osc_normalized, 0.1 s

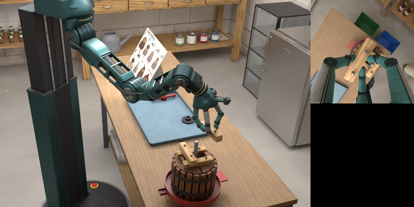R 707 -40 328, 27 -8 -96, -58 -81 -9, 29, tips 0 -27 152, 18 11 150, -18 10 150. Base. Camera 1107 -1163 1143, -42 75 -52, 86 50 2

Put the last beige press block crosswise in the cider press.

[-0.022, -0.024, -0.090, -0.003, 0.035, -0.034, 0.81, 0.000, 0.000, 0.000, 0.000, 0.000, 0.000, 0.000, 0.000, 0.000, 0.000, 0.000, 0.000]
